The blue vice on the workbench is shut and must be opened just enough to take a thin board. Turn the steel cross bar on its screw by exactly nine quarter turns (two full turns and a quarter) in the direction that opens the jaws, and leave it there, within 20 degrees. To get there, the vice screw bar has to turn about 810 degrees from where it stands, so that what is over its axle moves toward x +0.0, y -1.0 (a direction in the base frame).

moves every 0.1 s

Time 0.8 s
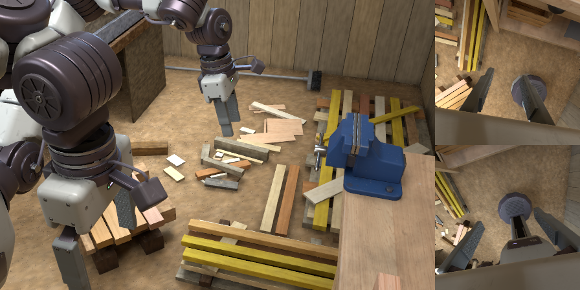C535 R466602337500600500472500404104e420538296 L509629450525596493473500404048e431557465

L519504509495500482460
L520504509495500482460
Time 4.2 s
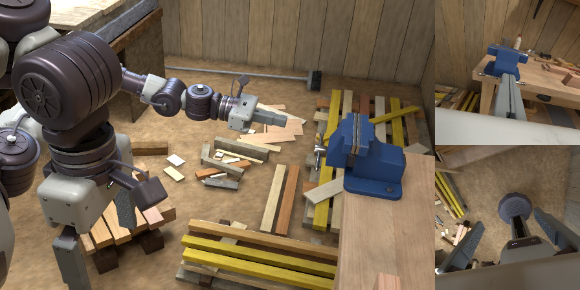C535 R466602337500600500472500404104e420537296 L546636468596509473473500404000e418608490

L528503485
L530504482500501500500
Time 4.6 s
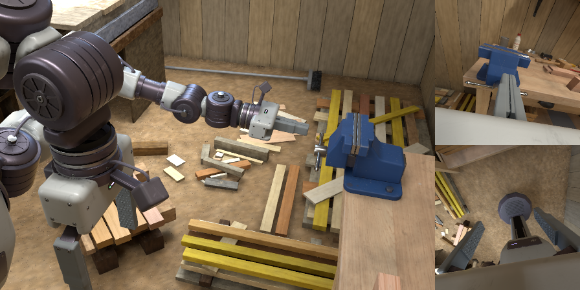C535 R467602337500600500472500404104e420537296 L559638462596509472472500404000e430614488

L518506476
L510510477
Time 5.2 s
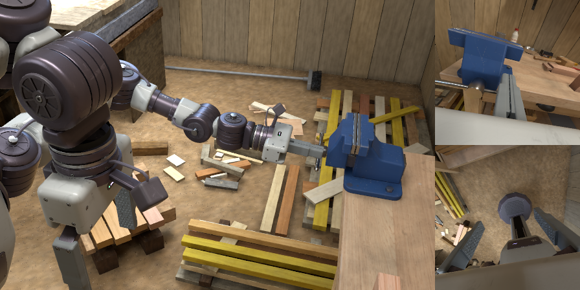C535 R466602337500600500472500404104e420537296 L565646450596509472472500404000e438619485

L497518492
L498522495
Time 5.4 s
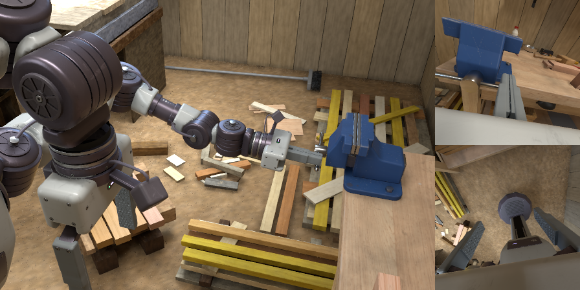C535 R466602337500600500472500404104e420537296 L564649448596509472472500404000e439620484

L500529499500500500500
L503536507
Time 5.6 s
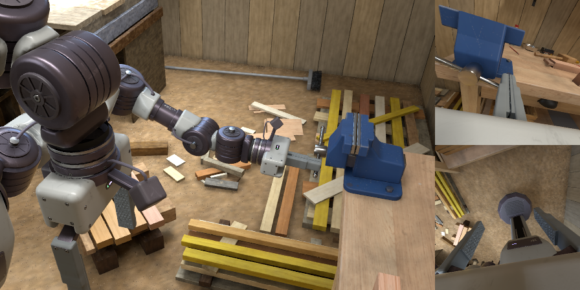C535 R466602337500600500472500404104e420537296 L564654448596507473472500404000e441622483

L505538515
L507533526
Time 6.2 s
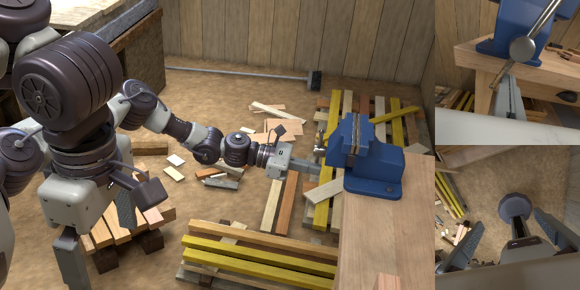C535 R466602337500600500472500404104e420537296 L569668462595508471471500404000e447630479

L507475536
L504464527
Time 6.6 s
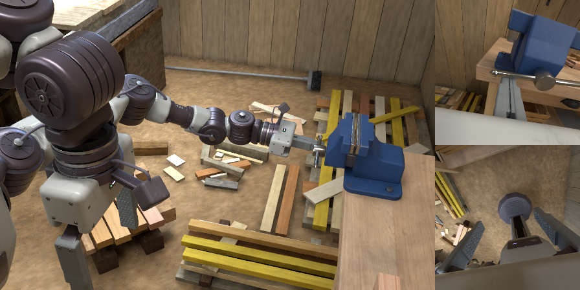C535 R467602338500600500473500404104e420537296 L572657475595509472472500404000e445625481

L493453494
L489456481
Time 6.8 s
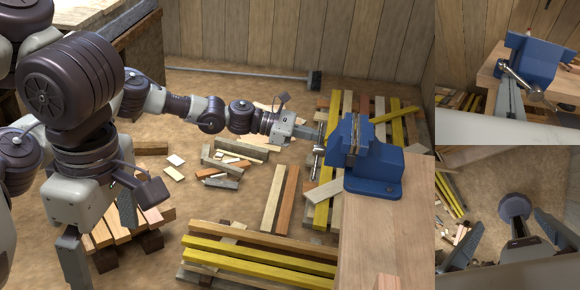C535 R467602338500600500472500404104e420537296 L571649474596510472472500404000e442621483

L487463472
L486477463
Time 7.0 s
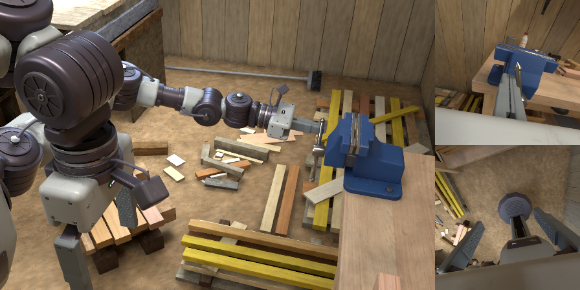C535 R467602338500600500473500404104e420537296 L570643471596509473473500404000e438618485

L487490459
L487504458
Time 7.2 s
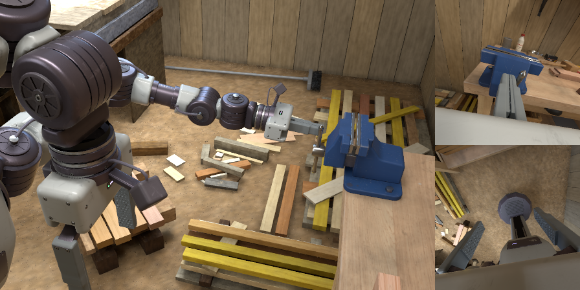C535 R466602338500600500472500404104e420537296 L567639463596509474474500404000e436617486

R499500499 L488515458
L490527465
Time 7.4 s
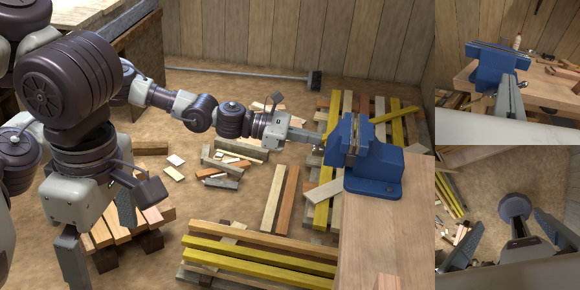C535 R466602338500600500472500404104e420537296 L564641455596508474473500404000e436617486

L493536475
L497543487
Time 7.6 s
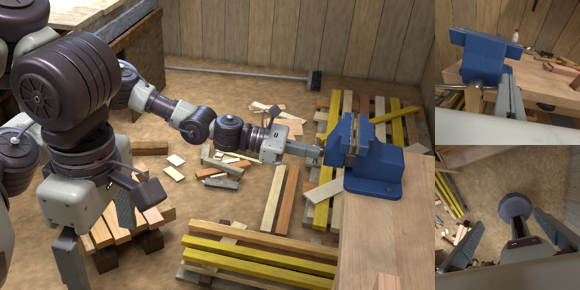C535 R466602337500600500472500404104e420537296 L563646450596508473473500404000e438619485

L501546498
R499500500 L504544510e516515492
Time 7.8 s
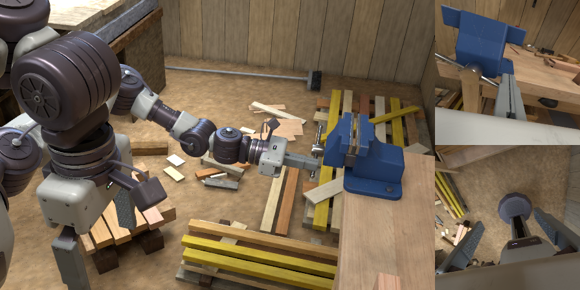C535 R466602337500600500472500404104e420537296 L563655449596507473473500404000e440622484

L506540520e516514491
L509528531
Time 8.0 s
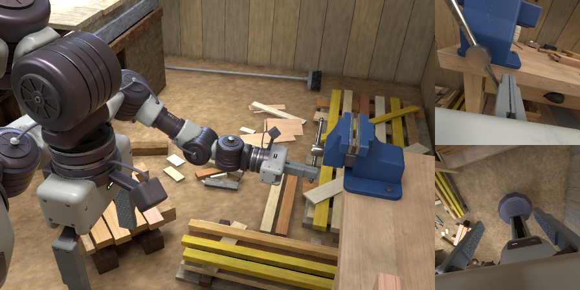C535 R466602337500600500472500404104e420538296 L565663453596507472472500404000e443625482

L509518537
L509504541
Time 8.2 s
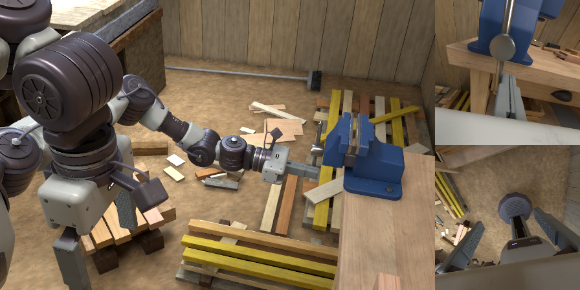C535 R467602337500600500472500404104e420538296 L567667459596507472472500404000e446627481

L509493541
L507481538
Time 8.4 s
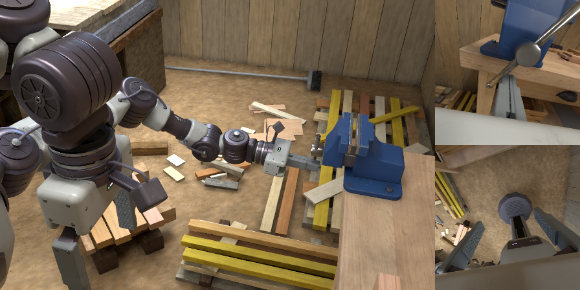C535 R466602337500600500472500404104e420537296 L568667465595508471471500404000e447628480

L505471532
L501462521
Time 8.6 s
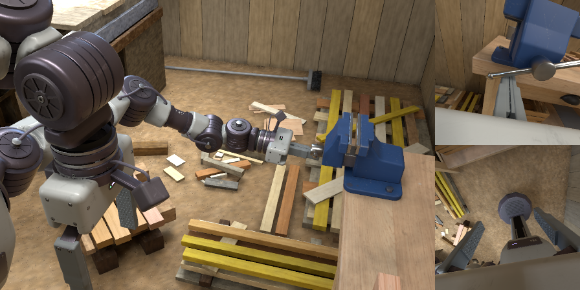C535 R467602338500600500473500404104e420537296 L570663472595508471471500404000e446626480

L498456510
L494455497
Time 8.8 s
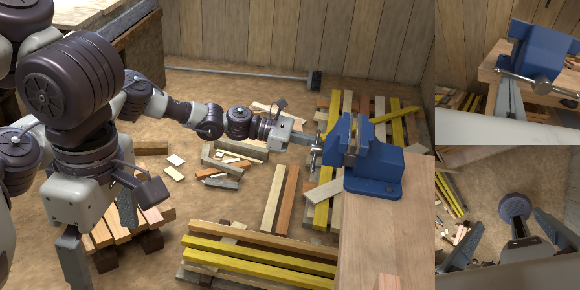C535 R467602338500600500473500404104e420537296 L571654476596509472472500404000e443623482

L491456486
L488462475
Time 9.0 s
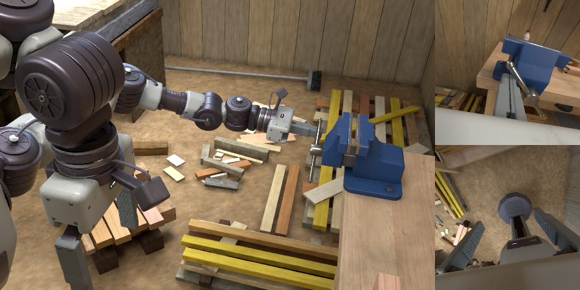C535 R467602338500600500473500404104e420537296 L569646474596509473473500404000e439619484

L486473466
R498500499 L486488461
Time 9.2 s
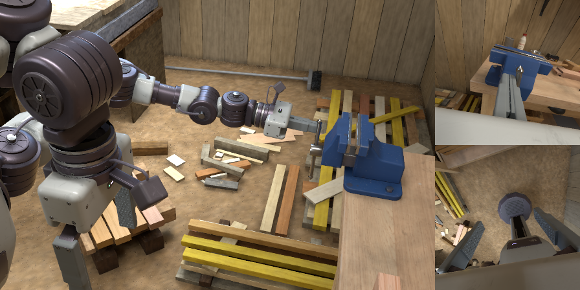C535 R466602338500600500472500404104e420537296 L567641470596509473473500404000e436617486

L487500459
L488513459
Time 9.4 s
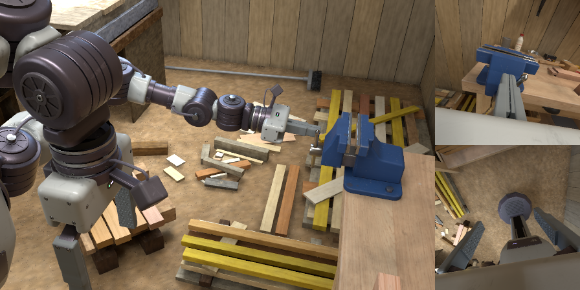C535 R466602338500600500472500404104e420537296 L565639463596509474474500403000e434616486

L489524462
L492535471
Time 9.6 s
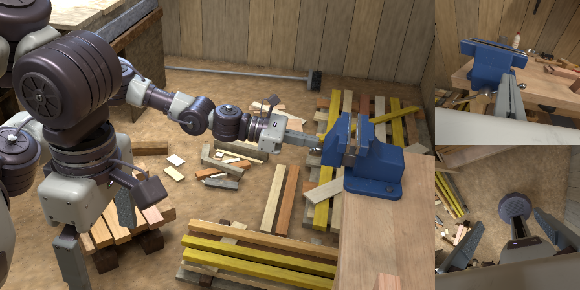C535 R466602338500600500472500404104e420537296 L562643453596508473473500404000e435617486

L496541481
L499545494
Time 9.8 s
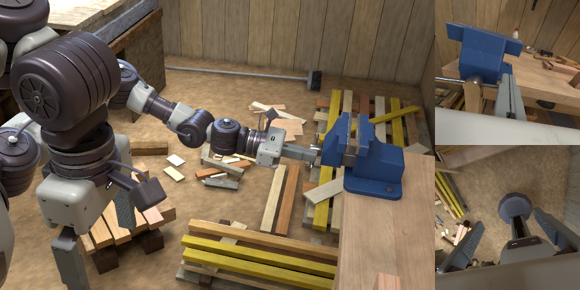C535 R466602337500600500472500404104e420537296 L562648450596507473473500404000e437619485

L502546505
L505541513
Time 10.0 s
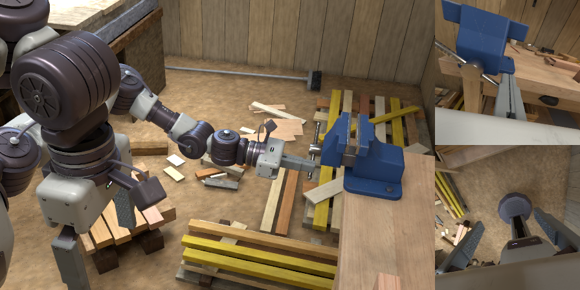C535 R466602337500600500472500404104e420537296 L562657450596506473473500404000e440622484

R500500499 L506534517
L505521518
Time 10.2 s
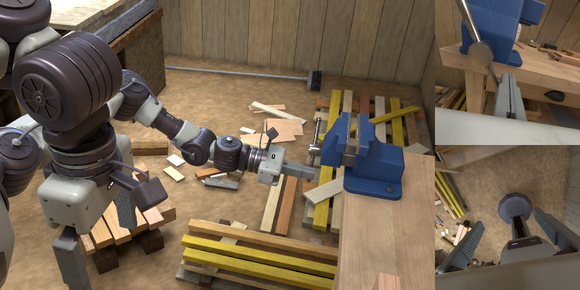C535 R467602337500600500472500404104e420538296 L564664453596507472472500404000e443625482

L502513516
R497499499 L501506511e506501497
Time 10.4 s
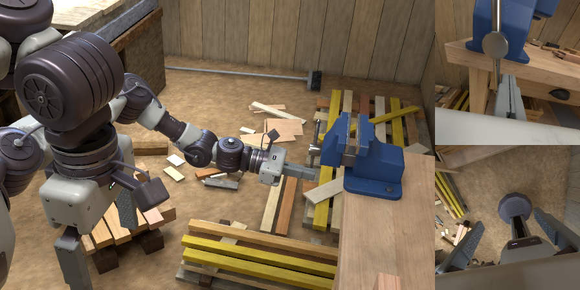C535 R467602337500600500472500404104e420538296 L565667457596508472472500404000e444626482

L500503507
hold
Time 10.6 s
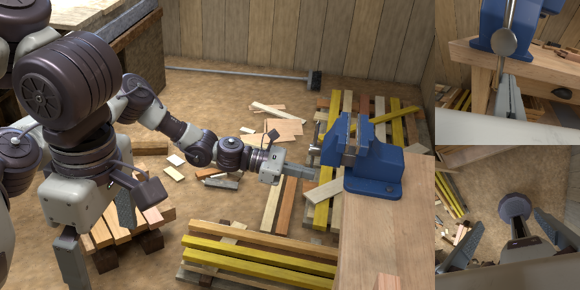C535 R466602337500600500473500404104e420538296 L565668459596508472472500404000e445626481

hold
hold
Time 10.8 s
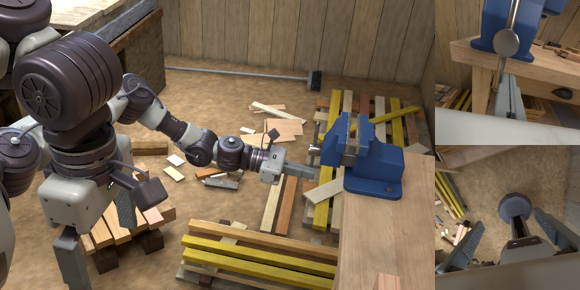C535 R466602337500600500473500404104e420538296 L565668459596508472472500404000e445626481

L493498500
L485497502
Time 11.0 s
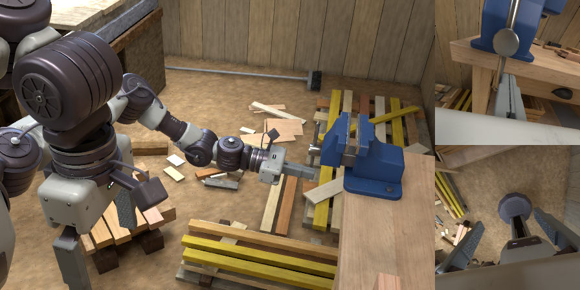C535 R466602337500600500473500404104e420538296 L565668459596508472472500404000e444626482

L473496505
L464495509500500500540
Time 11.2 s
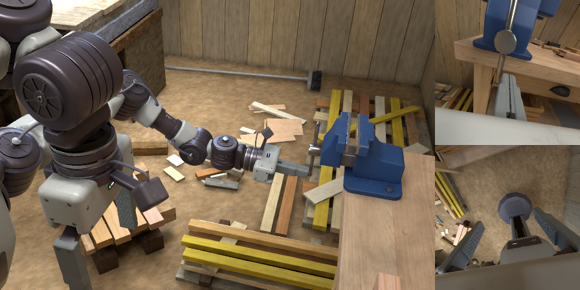C535 R467602337500600500472500404104e420538296 L559668460596509473473500404000e440624484

L456490512501500502540
L452486513502500505540
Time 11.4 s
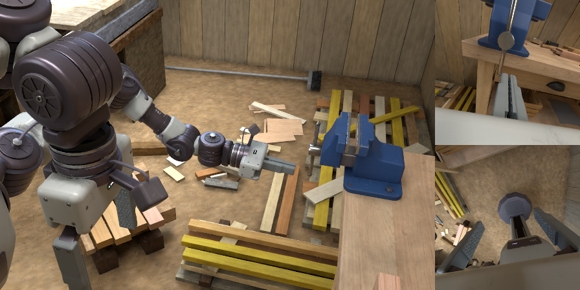C535 R466602337500600500472500404104e420538296 L553667462596509473473500404003e433619487

L453481512502501508540
L457480510502501509540
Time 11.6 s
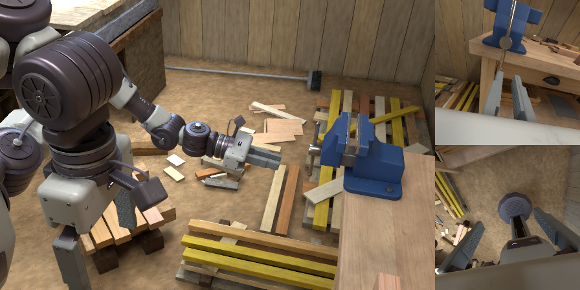C535 R466602337500600500472500404104e420538296 L540663466595516473473500404023e424612489

L467483508502501508540
L476488506502501506540
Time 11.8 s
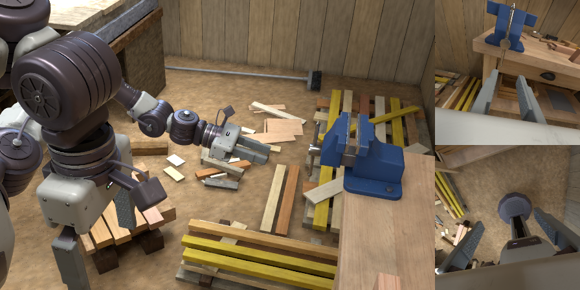C535 R466602337500600500472500404104e420538296 L534660467594520473473500404037e416605490

L488494503501501503540
L496497500500500501540
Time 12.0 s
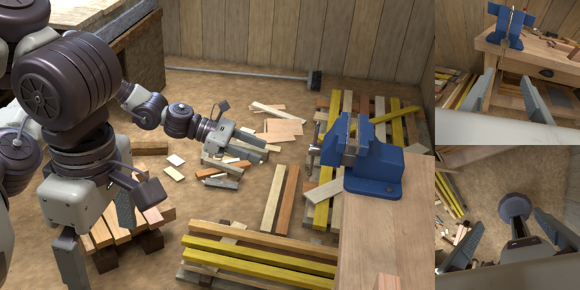C535 R466602337500600500472500404104e420538296 L530658468593524473472500404059e412603490

L499499499500500500540
L499498499500500500536
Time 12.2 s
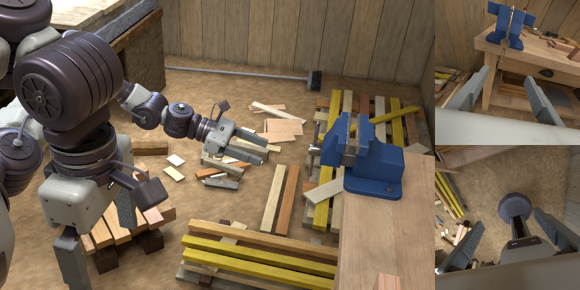C535 R467602337500600500472500404104e420538296 L530658468593525473472500404077e412603490

hold
hold
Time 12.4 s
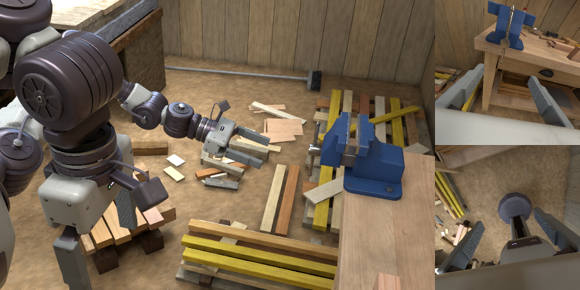C535 R466602337500600500472500404104e420538296 L530658468593525473472500404095e412603490

hold
L499499500
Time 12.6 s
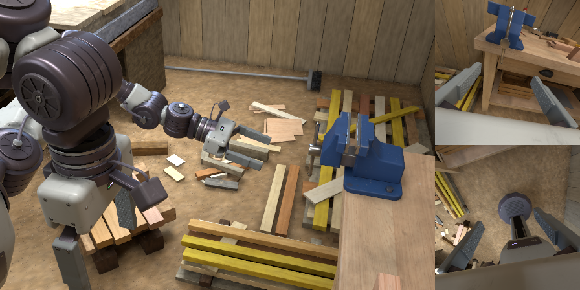C535 R466602337500600500472500404104e420538296 L530658468593525473472500404104e412603490

hold
hold
